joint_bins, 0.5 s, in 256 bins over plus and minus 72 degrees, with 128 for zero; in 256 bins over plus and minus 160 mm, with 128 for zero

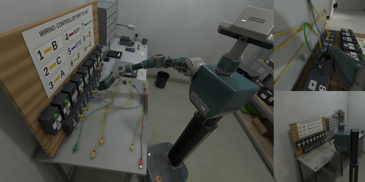R joints -1 67 -14 77 137 -26 -145, 552 -496 858, 76 -31 -58, 38 93 0, 11, tips 16 28 124, 15 65 126, 7 43 71, -10 40 63, -21 39 58. Torso joints 731. Base. Camera 610 337 1562, -32 -69 -65, -94 30 15

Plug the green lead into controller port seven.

128 128 128 128 128 128 128 2 128 134 128 127 121 129 128 129 130 128 128 129 128 128 129 128 128 128 128
